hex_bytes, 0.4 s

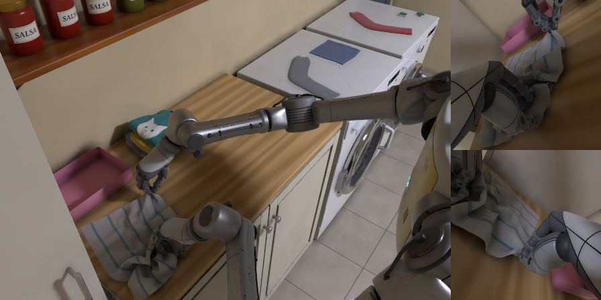R -224 874 797, -14 99 4, -77 -8 -63, 0, tips 19 53 130, 18 64 135, 5 56 133, -11 56 131. L -142 897 602, -14 99 0, 92 13 -37, 24, tips 15 -30 134, 25 -70 135, 6 -71 135, -11 -66 131. Base. Camera 915, 0 67 75, 100 0 0

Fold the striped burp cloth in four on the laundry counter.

78C7A58047FB7F183EFFF800800800800800800800800800800800800800800800800800800C38800800800800800800800800800800800800800800800
